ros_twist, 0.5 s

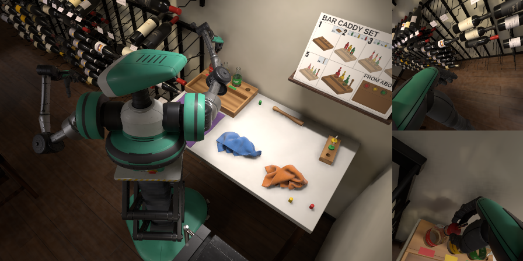R 725 -290 203, 2 0 -100, 69 -72 1, 19, tips 14 30 124, 23 64 125, 4 64 125, -10 43 56, -22 42 51. L 384 456 202, 0 0 -100, -100 0 0, 96, tips 15 12 123, 21 -106 124, 4 -106 125, -13 -107 122, -28 -104 102. Base. Camera -704 -238 1169, 64 3 -77, 3 -100 -1

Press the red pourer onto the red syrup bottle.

right_twist: {linear: {x: 0.005, y: -0.003, z: -0.009}, angular: {x: -0.01, y: -0.02, z: 0.00}}
right_gripper: {position: 0.004}
right_thumb: {thumb_x: 0.000, thumb_y: 0.000, thumb_z: 0.000}
right_index: {index_x: 0.000, index_y: 0.000, index_z: 0.000}
right_middle: {middle_x: 0.000, middle_y: 0.000, middle_z: 0.000}
right_ring: {ring_x: 0.000, ring_y: 0.000, ring_z: 0.000}
right_little: {little_x: 0.000, little_y: 0.000, little_z: 0.000}
left_twist: {linear: {x: 0.000, y: 0.000, z: 0.000}, angular: {x: 0.00, y: 0.00, z: 0.00}}
left_gripper: {position: 0.096}
left_thumb: {thumb_x: 0.000, thumb_y: 0.000, thumb_z: 0.000}
left_index: {index_x: 0.000, index_y: 0.000, index_z: 0.000}
left_middle: {middle_x: 0.000, middle_y: 0.000, middle_z: 0.000}
left_ring: {ring_x: 0.000, ring_y: 0.000, ring_z: 0.000}
left_little: {little_x: 0.000, little_y: 0.000, little_z: 0.000}
cmd_vel: {linear: {x: 0.000, y: 0.000}, angular: {z: 0.000}}
